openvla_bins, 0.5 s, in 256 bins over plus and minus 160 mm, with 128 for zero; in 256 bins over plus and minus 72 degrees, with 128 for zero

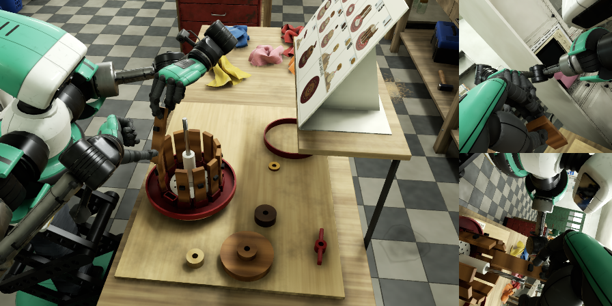R -179 -13 803, 59 1 81, -73 -44 53, 28, tips 15 17 125, 15 76 126, 6 43 72, -10 40 63, -21 40 56. L -154 -93 883, -32 91 27, 58 -4 81, 7, tips 15 -34 124, 23 -56 126, 6 -56 126, -10 -43 56, -22 -41 51. Base. Camera 826, -1 -75 -66

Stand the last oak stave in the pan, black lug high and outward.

146 168 65 126 121 179 74 128 128 128 128 128 128 128 128 129 128 128 129 128 128 129 125 170 110 147 131 123 0 128 128 128 128 128 128 128 128 128 128 128 128 128 128 128 128 128 128
